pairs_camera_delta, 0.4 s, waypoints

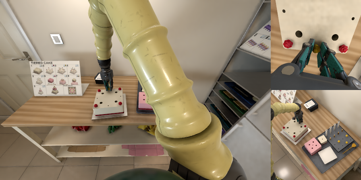R -207 -20 826, 0 79 62, -100 -4 5, 21. Base. Head -37 38. Camera 615, 0 -78 -62

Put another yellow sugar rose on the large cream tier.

position x=+0 y=+6 z=+4 rotation rx=+0.4 ry=+0.0 rz=+0.0 grip=+17 | base forward=+0 left=+0 turn_left=+0.0 | head pan=+0.1 tilt=+0.0
